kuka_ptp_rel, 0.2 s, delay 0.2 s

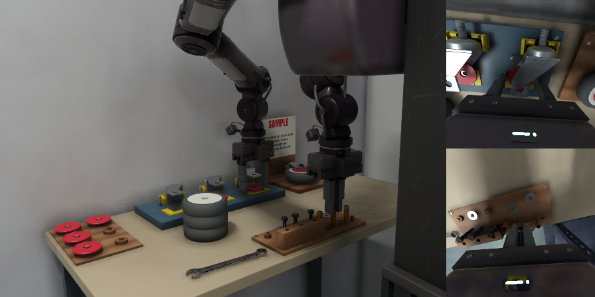R joints 78 18 -124 124 -64 -31 12, 220 -71 894, 0 0 -100, 0 -100 0, 11. L joints 75 -7 -110 48 -67 1 -22, 508 -40 876, -2 1 -100, 17 -99 -1, 63. Torso joints 861. Base. Camera -447 506 1202, 88 -42 -20, -44 -90 -3

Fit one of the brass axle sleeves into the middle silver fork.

R: GRIP(0.0)
L: PTP_REL {A1 1.42, A2 1.29, A3 1.11, A4 2.88, A5 -1.29, A6 -0.39, A7 1.12}
